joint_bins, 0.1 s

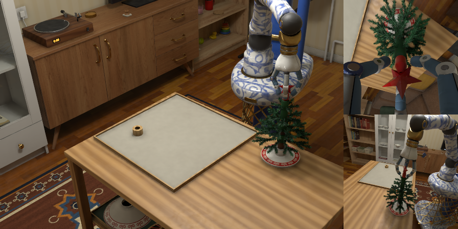R joints -19 30 20 68 -11 75 -38, 529 303 289, 13 6 -99, 25 96 9, 38, tips 0 -28 146, 24 13 146, -22 12 146. Torso joints 462. Base. Camera 1951 726 1123, -71 -46 -53, -51 86 -5

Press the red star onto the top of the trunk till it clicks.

127 128 128 120 128 136 127 131 128 124 129 132 130 128 124 130 129 128 128 128 128
